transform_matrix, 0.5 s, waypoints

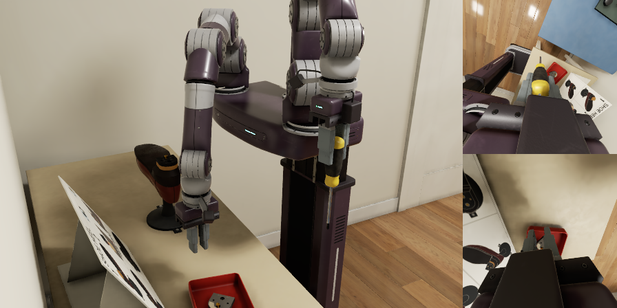R 340 127 115, -1 -2 -100, -100 1 1, 19. L 180 398 419, 0 0 -100, 99 14 0, 29. Base. Camera 798 1023 795, -48 -78 -40, -85 53 -1
right matrix: -0.013 -1.000 -0.008 0.340 -1.000 0.013 -0.019 0.127 0.020 0.008 -1.000 0.115; gripper: 0.019
left matrix: -0.142 0.990 -0.001 0.180 0.990 0.142 0.003 0.398 0.003 -0.001 -1.000 0.419; gripper: 0.029
base: 0.000 0.000 0.000

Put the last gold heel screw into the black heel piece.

right matrix: -0.113 -0.994 -0.009 0.344 -0.994 0.113 -0.007 0.220 0.008 0.008 -1.000 0.052
left matrix: -0.142 0.990 -0.001 0.180 0.990 0.142 0.002 0.398 0.002 -0.001 -1.000 0.420; gripper: 0.000
